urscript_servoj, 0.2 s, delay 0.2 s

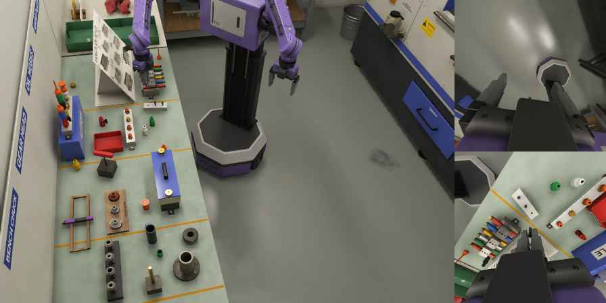R joints 118 15 49 64 -23 -90 -38, 617 -132 174, 0 0 -100, 99 16 0, 9. L joints 161 -14 -42 116 46 -72 -32, 380 431 245, 0 0 -100, 0 -100 0, 94. Torso joints 774. Base. Camera 1646 858 1351, -57 -30 -76, -52 85 6
servoj([2.0603, 0.2574, 0.8517, 1.1199, -0.4031, -1.5782, -0.6661]) # right
rq_move(231) # right
servoj([2.8136, -0.2376, -0.7398, 2.0276, 0.7991, -1.2537, -0.5648]) # left
rq_move(0) # left
set_torso([0.774])
set_base([0.000, 0.000, 0.0000])

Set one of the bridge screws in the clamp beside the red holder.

servoj([2.0961, 0.4666, 1.0640, 1.3314, -0.5125, -1.7558, -1.4193]) # right
rq_move(254) # right
servoj([2.8148, -0.2392, -0.7395, 2.0275, 0.7993, -1.2552, -0.5634]) # left
set_base([0.000, 0.000, 0.0001])
